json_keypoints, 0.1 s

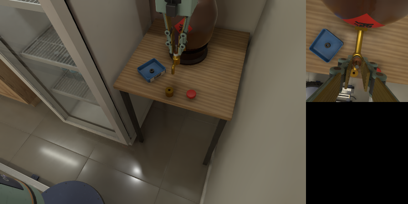R 792 -385 193, 0 0 -100, 0 -100 0, 21. Base. Camera 207 -575 720, 49 28 -83, 37 -92 -9
{"arm": {"points": [792.6, -385.2, 312.6, 792.3, -364.2, 192.7, 792.2, -405.6, 192.6]}, "base": [0.0, 0.0, 0.000]}

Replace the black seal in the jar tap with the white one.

{"arm": {"points": [792.5, -385.1, 310.6, 792.3, -369.1, 190.6, 792.2, -400.7, 190.6]}, "base": [0.0, -0.1, 0.000]}
